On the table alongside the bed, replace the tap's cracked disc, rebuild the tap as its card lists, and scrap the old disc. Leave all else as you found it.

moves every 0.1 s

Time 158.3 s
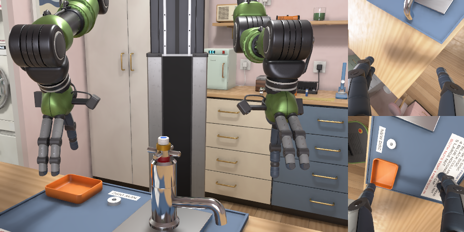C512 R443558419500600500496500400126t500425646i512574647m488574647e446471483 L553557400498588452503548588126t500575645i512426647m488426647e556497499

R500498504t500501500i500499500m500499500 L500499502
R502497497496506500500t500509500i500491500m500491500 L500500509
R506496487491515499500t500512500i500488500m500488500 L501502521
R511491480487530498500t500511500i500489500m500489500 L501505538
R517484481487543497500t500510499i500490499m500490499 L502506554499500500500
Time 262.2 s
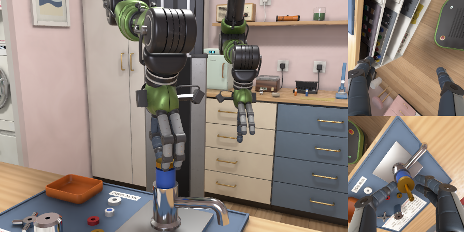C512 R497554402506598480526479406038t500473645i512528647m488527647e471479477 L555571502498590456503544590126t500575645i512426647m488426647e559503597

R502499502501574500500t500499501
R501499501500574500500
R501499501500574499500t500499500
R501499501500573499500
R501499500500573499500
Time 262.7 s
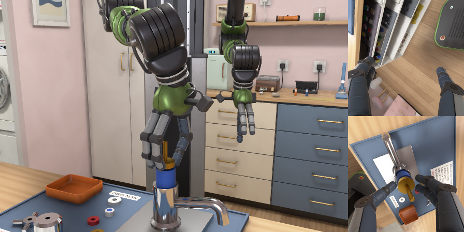C512 R498554402486598485431479431039t500471645i512528647m488527647e468483479 L555571502498590456503544590126t500575645i512426647m488426647e559503597

R501500500501572499500
R500500499501568496500
R499499499501564492500
R498499500500560489500
R497498500498558488500
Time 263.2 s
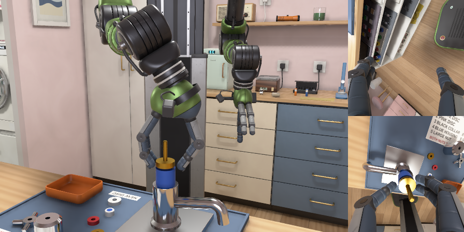C512 R498554401488599502402488516039t500471645i512528647m488527647e465491486 L555571502498590456503544590126t500575645i512426647m488426647e559503597

R497499501496557488500
R498499501494557490500
R499499502495557493500
R500499501497554496500
R500499501498539498500
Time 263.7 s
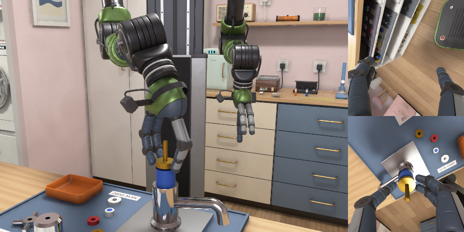C512 R497554402500600501443500582039t500471645i512528647m488527647e462501498 L555571503498590456503544590126t500575645i512426647m488426647e559503597

R500499500499522499500
hold
hold
hold
hold
R500499502500498500500t500505500i500494500m500495500
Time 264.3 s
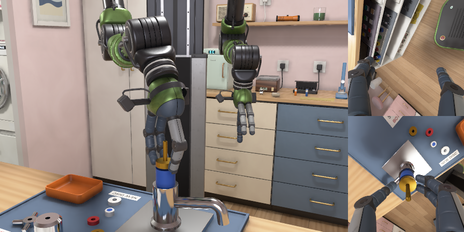C512 R497554401501600500454501589039t500471645i512528647m488527647e463502499 L555571502498590456503544590126t500575645i512426647m488426647e559503597

R500500502500497501500
R500500501500497500500i500494500m500494500
R499500501500497500500t500504500i500500499m500499499
R500499500500497500500t500504500
R500499500500493500500t500502500
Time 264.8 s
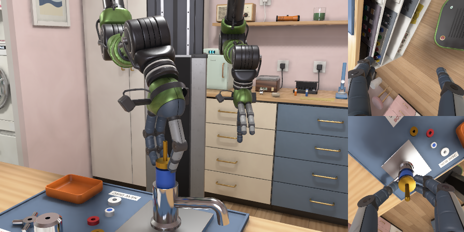C512 R497554401500600500450500587030t500477645i512525647m488524646e462502499 L555571502498590456503544590126t500575645i512426647m488426647e559503597

R500499501500474500500t500502499i500495499m500496499
R499499502500453500500t500504499i500491499m500492499
R499499502500436500500t500507497i500490498m500491498
R500498501500430499500
R500499501500427499500t500508497
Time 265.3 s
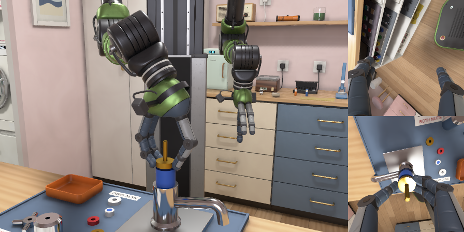C512 R497554402499600500409499541027t500478645i512522646m488521646e461498493 L555571502498590456503544590126t500575645i512426647m488426647e559503597

R500498501500427499500m500494499
R500498501500430499500i500494499
R500498501500434499500
R500496501501450499500
R500494501501470499500
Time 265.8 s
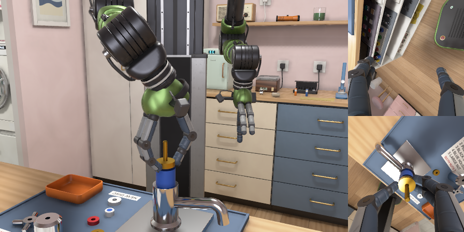C512 R497554402500600499411499455027t500478645i512522647m488522646e463480476 L555571503498590456503544590126t500575645i512426647m488426647e559503597

R500494501
hold
hold
hold
hold
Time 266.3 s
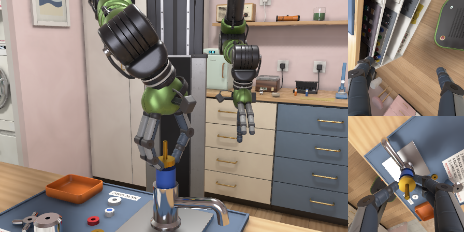C512 R497553402501600500420501440027t500478644i512522647m488522647e464476473 L555571502498590456503544590126t500575645i512426647m488426647e559503597

hold
R500487500
R500475501
R500464501
R499459501
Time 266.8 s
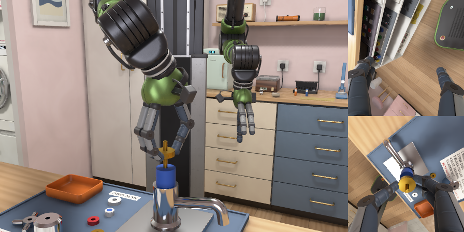C512 R497548402501600500420501440027t500478644i512522647m488522647e464478475 L555571502498590456503544590126t500575645i512426647m488426647e559503597

R496458501500502501500
R490462502500506501500
R473480505500515501500
R456500507500526500500
R447524510500536500500
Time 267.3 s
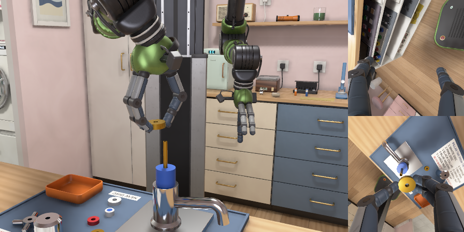C512 R491536403500600500413500451027t500478644i512522647m488522647e459485479 L555571502498590456503544590126t500575645i512426647m488426647e559503597

R446539509500542500500
R449551509500545500500
R453557508500545500500
R456559508500542500500
R461556507499539500500
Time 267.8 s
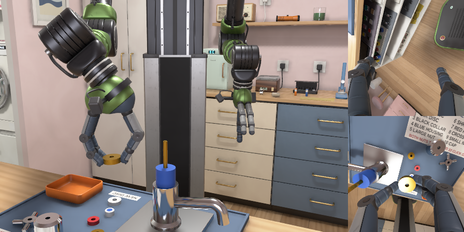C512 R470556406500600501401500511027t500478644i512522647m488522647e449500494 L555571502498590456503544590126t500575645i512426647m488426647e559503597

R468545506499531500500
R476533504499524500500
R485519503499514501500
hold
hold
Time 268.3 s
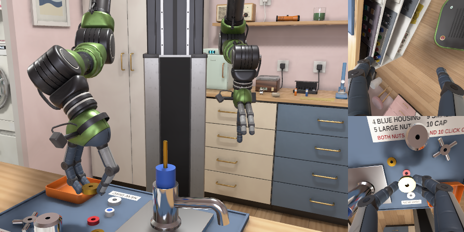C512 R460570408500600500409500543027t500478644i512522647m488522647e446505501 L555571502498590456503544590126t500575645i512426647m488426647e559503597

hold
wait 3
R501499501
hold
hold
R501508500
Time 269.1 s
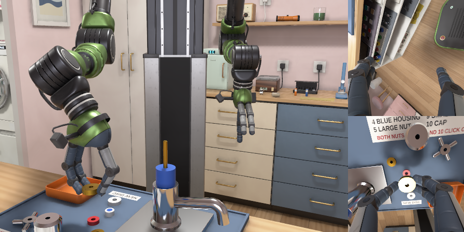C512 R461570408500600500410500543027t500478644i512522647m488522647e446505501 L555571502498590456503544590126t500575645i512426647m488426647e559503597

R501519500
R501530500t500507499i500493498m500492498
R500535500
R500531500
R500524501
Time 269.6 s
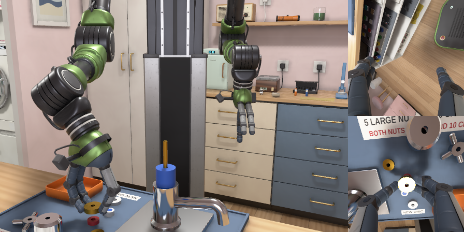C512 R461581407500600500409500543027t500478645i512522647m488521647e446503498 L555571502498590456503544590126t500575645i512426647m488426647e559503597

R500513502
hold
hold
R500499501
hold
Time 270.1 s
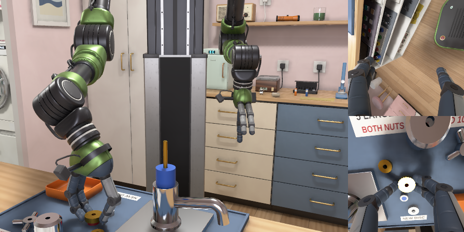C512 R461585407500600500410500543027t500477645i512522647m488521647e446502497 L555571502498590456503544590126t500575645i512426647m488426647e559503597

hold
R500499501500501500500t500504499i500497499m500497499
R500499501500502500500t500499500i500499500m500499500
R500499501500503500500t500498500i500502500m500502500
R500499501500504500500t500497500i500503500m500503500
R500498501500504500500t500497500i500504500m500504500
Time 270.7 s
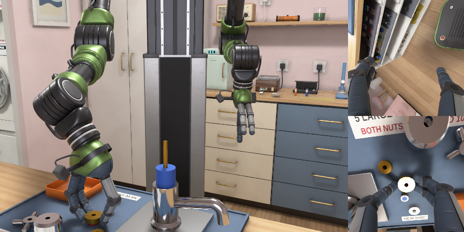C512 R461585407500600500411500545031t500475646i512524647m488523647e446503498 L555571502498590456503544590126t500575645i512426647m488426647e559503597

R500494501500504500500t500493500i500508500m500508500
R500484501t500493500m500508500
R502471500500500500500
R509454500500491500500
R518441499500481500500
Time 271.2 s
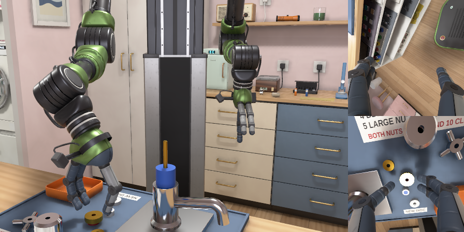C512 R462577407500600500411500546047t500467646i512531647m488532647e446504500 L555571502498590456503544590126t500575645i512426647m488426647e559503597

R528431497500471500500
R535427495500466500500
R542427495501461500500
R547430494501459500500
R555443493501458500500
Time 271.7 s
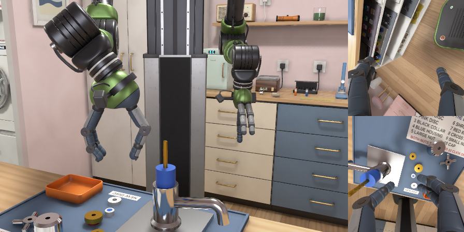C512 R476548405500600499400500500047t500467646i512531647m488532647e451498491 L555571502498590456503544590126t500575645i512426647m488426647e559503597

R561459493501460499500
R556477494501468499500
R545489495500476499500
R527497498500487500500
R512499500
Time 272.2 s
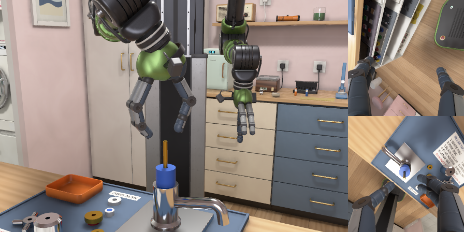C512 R496538402500600500409500459047t500467646i512531647m488532647e462484479 L555571502498590456503544590126t500575645i512426647m488426647e559503597

R503499501500498500500
hold
hold
hold
hold
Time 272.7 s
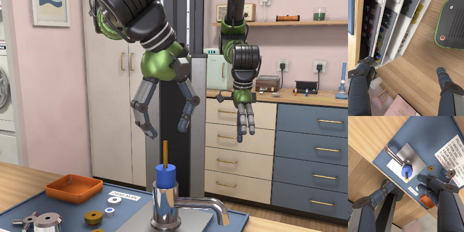C512 R498538402500600500410500456047t500467646i512531647m488532647e463483479 L555571502498590456503544590126t500575645i512426647m488426647e559503597

hold
R499500501
hold
hold
R499499501
R499499501
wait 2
R499512501
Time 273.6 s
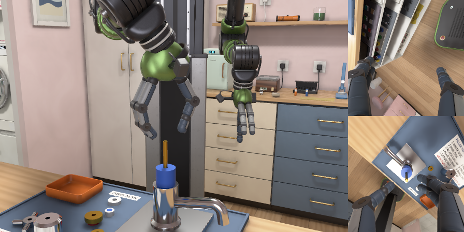C512 R497538402500600500410500456047t500467646i512531647m488532647e462483478 L555571502498590456503544590126t500575645i512426647m488426647e559503597

R499527501
R499542501
R500548501
R500543501
R500534502
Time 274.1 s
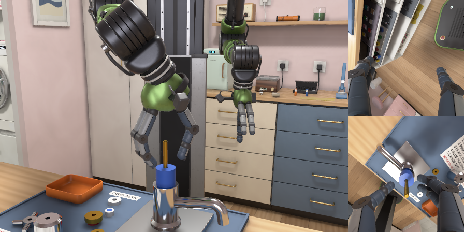C512 R497554402500600501410500456047t500467646i512531647m488532647e463481477 L555571502498590456503544590126t500575645i512426647m488426647e559503597

R499519502
hold
hold
R499500501
hold
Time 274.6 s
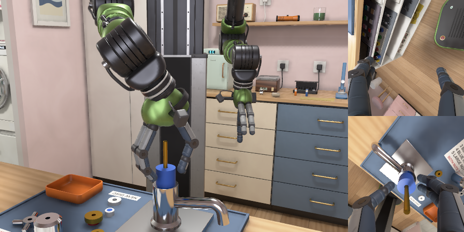C512 R497559402500600500410500456047t500467646i512531647m488532647e463479475 L555571502498590456503544590126t500575645i512426647m488426647e559503597

hold
hold
Rt500505500i500494500m500494500
hold
Rt500505500i500494500
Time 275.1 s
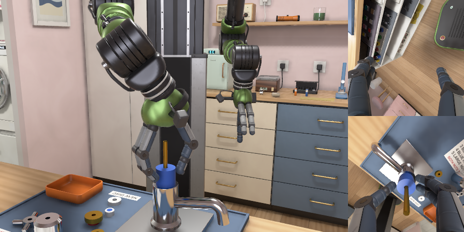C512 R497559402500600500410500456041t500470646i512528647m488528647e463479475 L555571502498590456503544590126t500575645i512426647m488426647e559503597

Rt500505500i500494500m500494500
Rt500506500i500494500m500494500
Rt500506500i500494500m500494500
Rt500501500i500494500m500499500
Rt500504499i500497499m500497499
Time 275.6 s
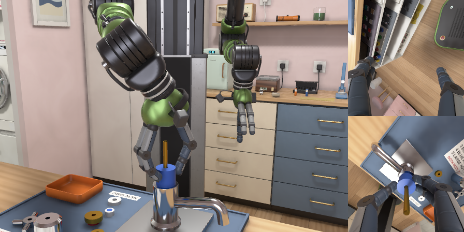C512 R497559402500600500410500456031t500474646i512521648m488524647e463479475 L555571502498590456503544590126t500575645i512426647m488426647e559503597

R500499502t500508497i500495498m500493498
Rt500512496i500492497m500490497
Rt500512496
Ri500491497m500490497
R499493501
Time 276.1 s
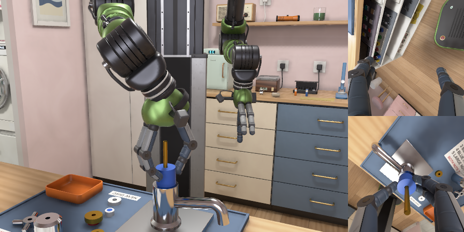C512 R498559402500600500410500456029t500476645i512521647m488523647e463479475 L555571502498590456503544590126t500575645i512426647m488426647e559503597

R499482501
R499470501
R499461501
R500456501
R500455502
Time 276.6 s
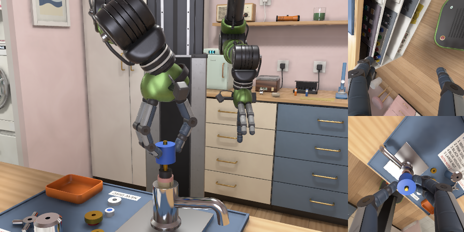C512 R497547402500600500410500456029t500476645i512521647m488523647e463483478 L555571502498590456503544590126t500575645i512426647m488426647e559503597

R499455502
R498456504
R490467512500499500500
R479486525500498500500
R470514536500496500500
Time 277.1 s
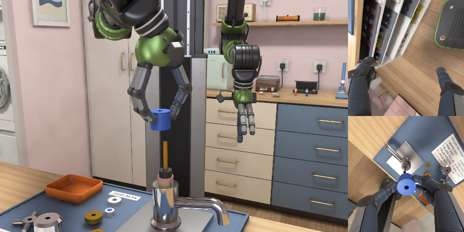C512 R494533406500600499411500455029t500476645i512521647m488523647e461487481 L555571502498590456503544590126t500575645i512426647m488426647e559503597

R468539539500494500500
R471559535501493500500
R476570529501493500500
R480575525501493500500
R481576523500494500500
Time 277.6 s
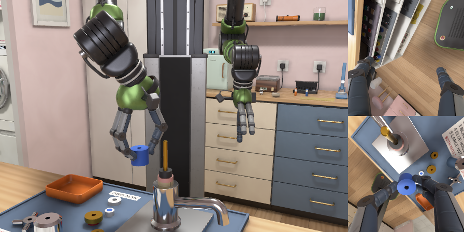C512 R483558419500600500415501447029t500476645i512521647m488523647e455499494 L555571502498590456503544590126t500575645i512426647m488426647e559503597

R484572520500495500500
R488563516499496500500
R493549510
R496535506
R498521503
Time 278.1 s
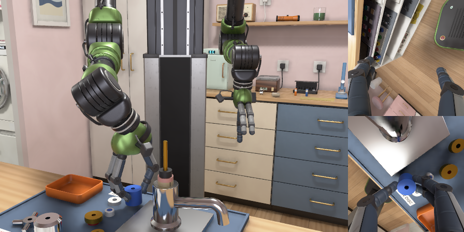C512 R479581424500600500418500443029t500476645i512521647m488523647e453501497 L555571502498590456503544590126t500575645i512426647m488426647e559503597

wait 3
R500499501
hold
Rt500508498i500493498m500492498
R500499500500501500500t500503499i500498499m500497499
R500499500500502500500t500499500i500501500m500501500
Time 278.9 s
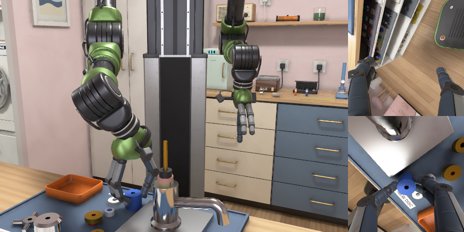C512 R479582424500600500417500444030t500476645i512522647m488523647e453501496 L555571502498590456503544590126t500575645i512426647m488426647e559503597

R500499501500503500500t500498500i500502500m500502500
R500499501500504500500t500497500i500503500m500503500
R500498501500504500500t500496500i500504500m500504500
R500495501500503500500t500492500i500509500m500507500
R499485501500502500500t500495500
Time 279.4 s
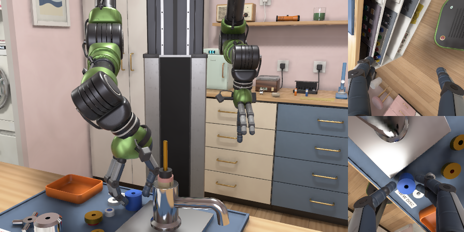C512 R479582424500600500415500448043t500469645i512529647m488530647e453502497 L555571502498590456503544590126t500575645i512426647m488426647e559503597

R500475501500502500500
R501463499500508500500t500499500
R503455497500515500500
R506450493500527500500
R509448490500536500500
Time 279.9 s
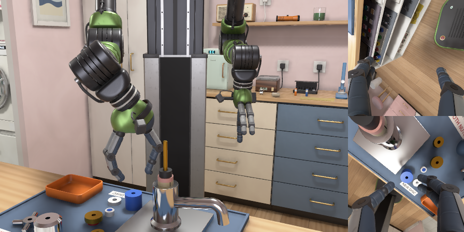C512 R480565422500600500406500466048t500467645i512532647m488532647e453505501 L555571502498590456503544590126t500575645i512426647m488426647e559503597

R511446488500543500500
R512446487500545500500
R514450485500546500500
R516455482500546499500
R520463479500546499500
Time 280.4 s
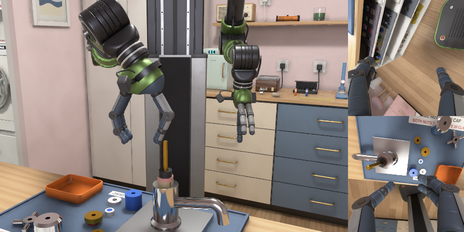C512 R486545415500600500404500529048t500467645i512532647m488532647e454506504 L555571502498590456503544590126t500575645i512426647m488426647e559503597

R522470475500546499500
R525480471500544500500
R526487470500540500500
R523494474499532500500
R518497480499524500500
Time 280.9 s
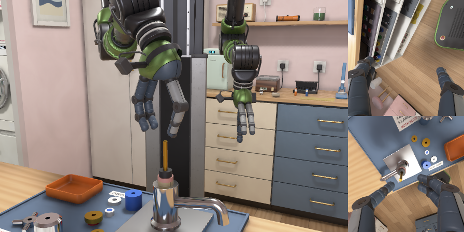C512 R495538403500600501436500577048t500467645i512532647m488532647e461502498 L555571502498590456503544590126t500575645i512426647m488426647e559503597

R510499489499514500500
R505499495499507500500
hold
hold
hold
hold
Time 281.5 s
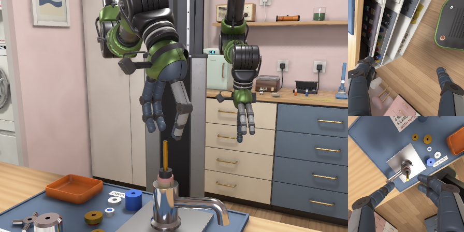C512 R498538401500600500443500582048t500467645i512532647m488532647e463500497 L555571502498590456503544590126t500575645i512426647m488426647e559503597

hold
R499513502t500505500i500494499m500494499
R499526502
R499542502t500505500i500495500m500494500
R499547501t500501500i500499500m500499500
R499543501t500505499i500497500m500497500
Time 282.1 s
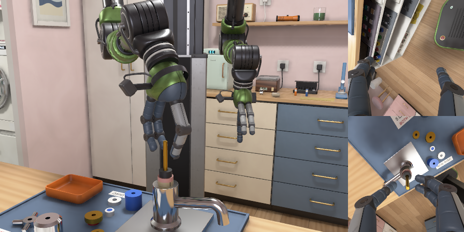C512 R497549401500600500443500582038t500472645i512527646m488526647e462501498 L555571502498590456503544590126t500575645i512426647m488426647e559503597

R499533501t500501500i500499500m500499500
R500519501t500505499i500496499m500495499
Rt500501500i500499500m500499500
Rt500499500
Rt500498501
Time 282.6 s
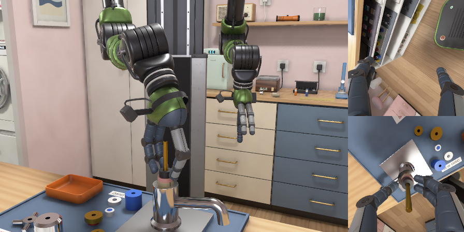C512 R497558401500600500443500582033t500475645i512525646m488524646e462502499 L555571502498590456503544590126t500575645i512426647m488426647e559503597

Rm500501500
hold
Rt500505500i500496500m500495500
Rm500495500
Rt500505500i500496500
Rt500505500i500496500m500495500
Rt500505500i500496500m500495500
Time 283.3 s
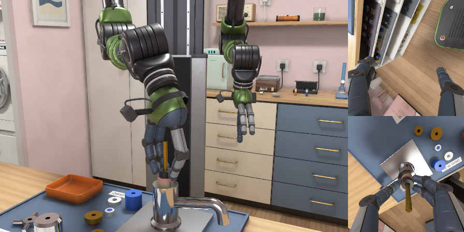C512 R497558401500600500443500582025t500479646i512521646m488520646e462502499 L555571502498590456503544590126t500575645i512426647m488426647e559503597

Rt500505500i500496500
Rt500505500i500496500m500501500
Rt500501500i500499500m500499500
Rt500504498i500497499m500495499
Rt500506497i500495498m500492498
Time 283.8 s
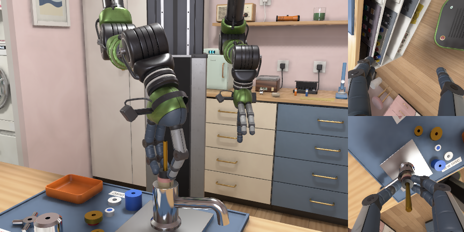C512 R497558401500600500443500582018t500483646i512519647m488518647e462502499 L555571502498590456503544590126t500575645i512426647m488426647e559503597

Rm500493498
Rt500507498i500494498
R499494501
R499484501m500493498
R499472501
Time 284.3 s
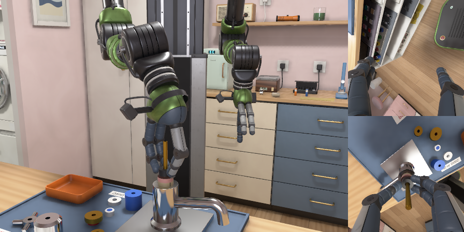C512 R497557401500600500443500582016t500484645i512518646m488517647e462502499 L555571502498590456503544590126t500575645i512426647m488426647e559503597

R499464501
R499459501
R499457501t500507497i500494498
R497458501t500508497i500493498m500493497
R493459501t500509497m500492497
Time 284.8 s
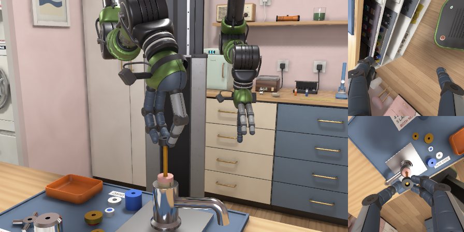C512 R497541401500600499443501582016t500484645i512518646m488516647e462501498 L555571502498590456503544590126t500575645i512426647m488426647e559503597

R481472502t500509497i500492498
R463491503
R449515504
R443535504
R444549504
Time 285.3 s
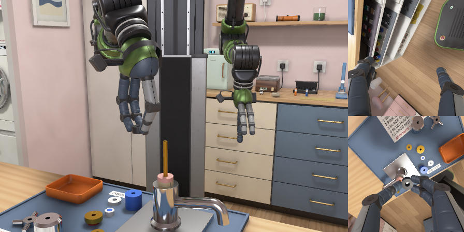C512 R483539402500600500443500582016t500484645i512518647m488516646e456503499 L555571502498590456503544590126t500575645i512426647m488426647e559503597

R447556503
R450559503
R452560503
R452561504
R453560504
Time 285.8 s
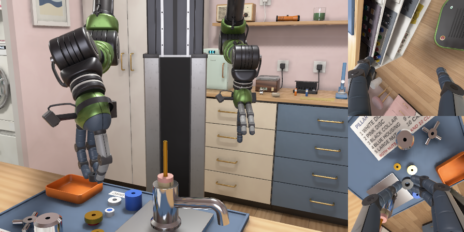C512 R462563403500600500443500582016t500484645i512518647m488516646e448506504 L555571502498590456503544590126t500575645i512426647m488426647e559503597

R460557504
R472551503
R484541502
R493529501
R498518501
